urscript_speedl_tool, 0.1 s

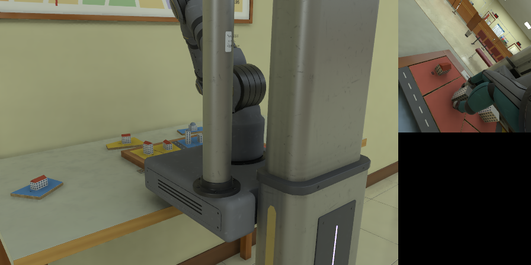R 117 340 1077, 3 100 -2, 72 -3 -69, 19, tips 13 22 105, 18 53 106, 3 54 105. Base. Camera 378, 0 27 96, 100 0 0

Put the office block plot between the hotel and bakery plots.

speedl(in_tool([0.002, -0.002, -0.127, 0.00, 0.00, 0.00]), a=5)
rq_move(177)
set_thumb([0.001, -0.014, -0.001])
set_index([0.000, 0.000, 0.000])
set_middle([0.000, 0.017, -0.001])
set_base([0.000, 0.000, 0.00])
